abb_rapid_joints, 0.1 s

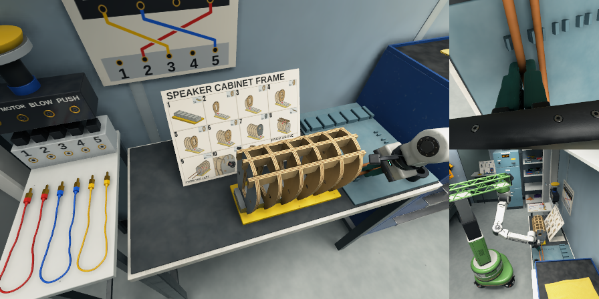R joints 134 69 -108 93 -111 54 -97, 463 -458 49, 30 -16 -94, 83 -45 34, 9. Torso joints 442. Base. Head -44 50. Camera 497 141 623, 46 -45 -77, -69 -72 0
MoveAbsJ [134.0,68.6,-108.3,93.0,-110.6,54.1,-97.1], vmax, fine, tool0;
g_MoveTo 8.5;
Set_torso [442.0];
Set_base [0.0,0.0,0.0];
Set_head [-44.0,50.1];

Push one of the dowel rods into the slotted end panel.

MoveAbsJ [136.0,72.3,-107.0,97.9,-108.3,56.5,-95.5], vmax, fine, tool0;
g_MoveTo 0.1;
